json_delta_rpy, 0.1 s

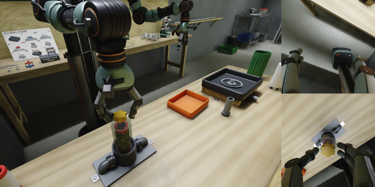R 578 -455 195, 0 0 -100, -85 -52 0, 47, tips 0 -33 146, 12 31 147, -12 32 147. L 517 334 204, 0 0 -100, 0 -100 0, 126, tips 0 75 145, 12 -74 147, -12 -74 147. Base. Camera 795 -697 455, -44 73 -52, 86 50 -3

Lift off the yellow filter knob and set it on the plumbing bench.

{"right": {"grip": 0.36, "thumb": {"thumb_x": 0.0, "thumb_y": 3.0, "thumb_z": 0.0}, "index": {"index_x": 0.0, "index_y": -2.6, "index_z": 0.0}, "middle": {"middle_x": 0.0, "middle_y": -3.3, "middle_z": 0.1}}}
